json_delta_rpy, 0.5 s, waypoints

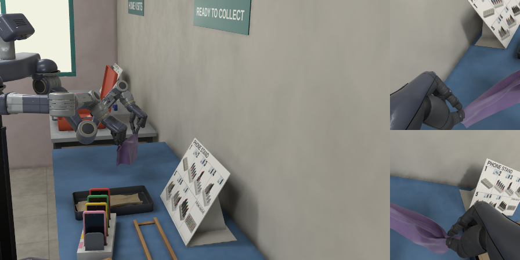R 474 141 195, 1 18 -98, 100 -4 0, 0, tips 16 35 125, 20 50 125, 6 45 63, -10 43 56, -22 42 51. L 488 340 194, -1 -17 -98, -100 5 0, 0, tips 15 -30 125, 18 -44 123, 7 -45 62, -10 -43 56, -22 -42 51. Base. Camera 1176 -1644 820, -19 94 -28, 98 21 4

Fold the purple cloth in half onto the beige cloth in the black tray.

{"right": {"position": {"x": -2.6, "y": -55.0, "z": 0.4}, "rotation": {"roll": -0.3, "pitch": 0.2, "yaw": -10.4}, "thumb": {"thumb_x": 0.5, "thumb_y": 15.6, "thumb_z": -5.2}, "index": {"index_x": 0.2, "index_y": -14.0, "index_z": -6.2}, "middle": {"middle_x": 0.0, "middle_y": 0.1, "middle_z": 0.0}, "ring": {"ring_x": -0.1, "ring_y": 0.3, "ring_z": -0.1}, "little": {"little_x": 0.6, "little_y": -0.4, "little_z": 0.3}}, "left": {"position": {"x": 31.7, "y": -61.6, "z": 0.2}, "rotation": {"roll": -0.2, "pitch": -0.2, "yaw": -10.0}, "thumb": {"thumb_x": 1.1, "thumb_y": -15.2, "thumb_z": -4.1}, "index": {"index_x": 2.1, "index_y": 9.9, "index_z": -4.4}, "middle": {"middle_x": 0.0, "middle_y": 0.8, "middle_z": 0.6}, "ring": {"ring_x": -0.4, "ring_y": 0.4, "ring_z": 0.0}, "little": {"little_x": 0.5, "little_y": 0.3, "little_z": 0.3}}}
